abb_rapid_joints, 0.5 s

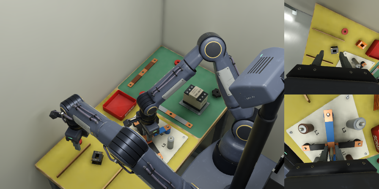R joints -15 43 24 106 -42 54 -3, 390 -2 54, 0 0 -100, 93 -37 0, 22. L joints -7 33 -4 79 -19 71 27, 534 227 156, 0 -1 -100, 30 -95 1, 52. Torso joints 507. Base. Camera -159 708 1458, 39 -48 -78, -78 -63 -1
T_ROB_R: MoveAbsJ [-14.9,42.9,23.8,106.2,-41.5,54.3,-2.8], vmax, fine, tool0;
T_ROB_R: g_MoveTo 22.2;
T_ROB_L: MoveAbsJ [-6.8,32.5,-4.1,78.9,-18.6,70.5,27.4], vmax, fine, tool0;
T_ROB_L: g_MoveTo 51.9;
Set_torso [507.2];
Set_base [0.0,0.0,0.0];

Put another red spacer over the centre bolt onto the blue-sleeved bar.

T_ROB_R: MoveAbsJ [-14.8,41.5,24.7,105.6,-40.1,56.2,-3.9], vmax, fine, tool0;
T_ROB_R: g_MoveTo 66.7;
T_ROB_L: MoveAbsJ [-7.4,34.8,-4.3,76.0,-18.7,71.5,28.3], vmax, fine, tool0;
Set_base [0.1,0.0,0.0];
